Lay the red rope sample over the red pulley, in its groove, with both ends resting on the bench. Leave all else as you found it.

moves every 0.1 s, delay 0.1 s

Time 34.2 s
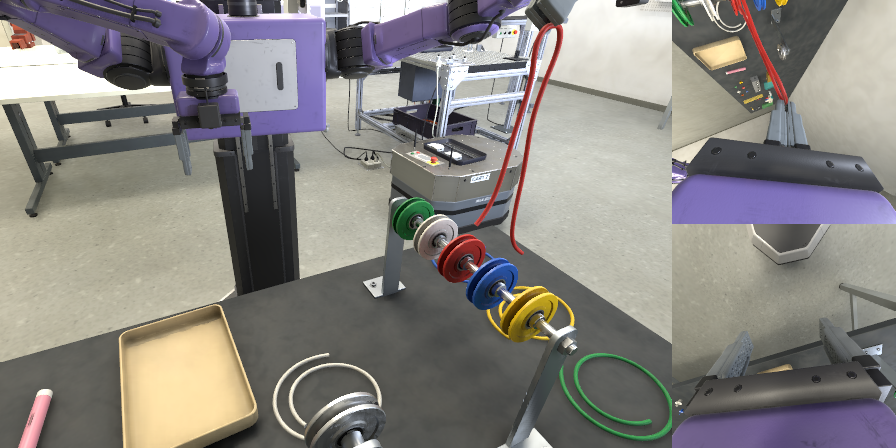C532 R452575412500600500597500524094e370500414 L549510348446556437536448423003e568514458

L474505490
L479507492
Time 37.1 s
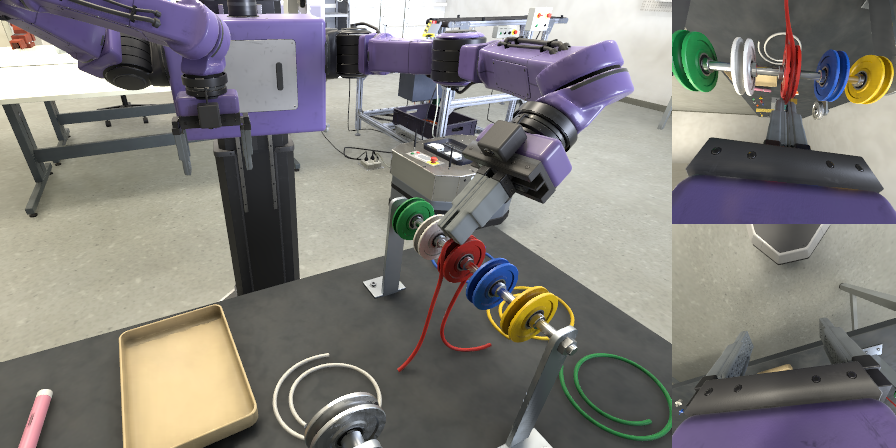C532 R452575412500600500597500524094e370500414 L535563340434566463542490410003e560533444

L500499500500500500521
hold
hold
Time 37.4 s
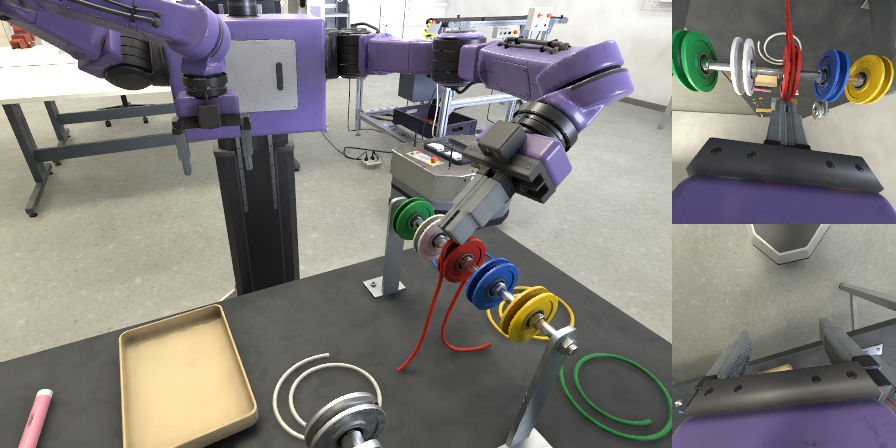C532 R452575412500600500597500524094e370500414 L535563340434566463542490410008e560533444

hold
L501498501
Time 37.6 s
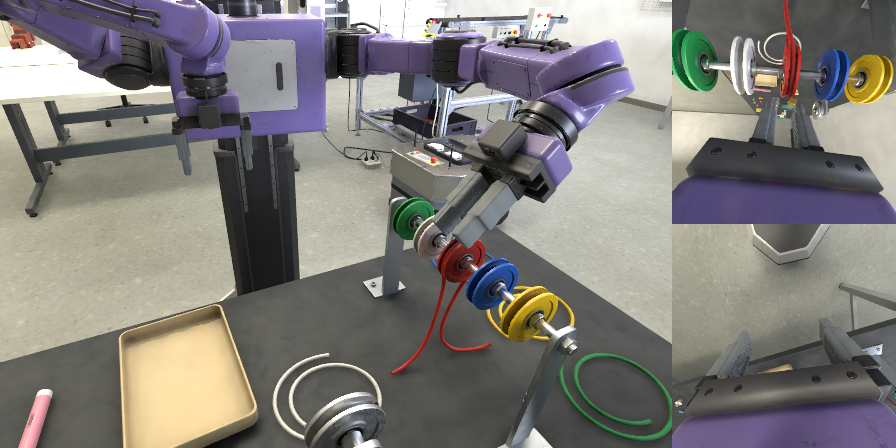C532 R452575412500600500597500524094e370500414 L535563340434566463542490410024e560533444

L505492503
L510482506
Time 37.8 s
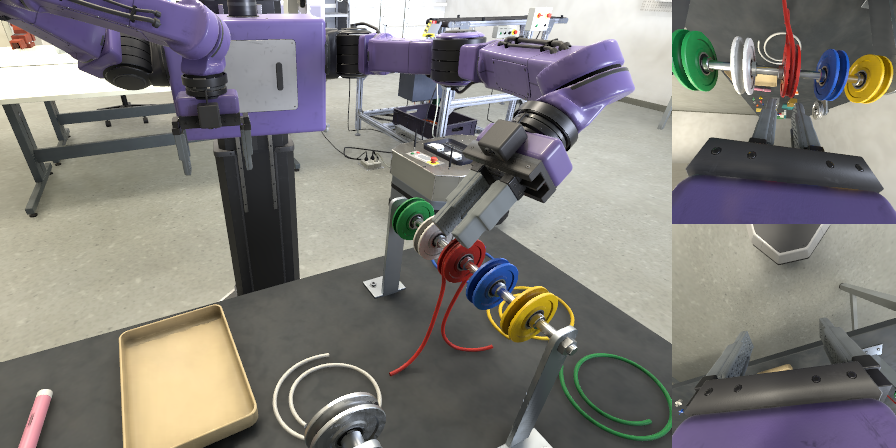C532 R452575412500600500597500524094e370500414 L535562340434566463542490410024e560533444

L517471510
L521464512500500500540
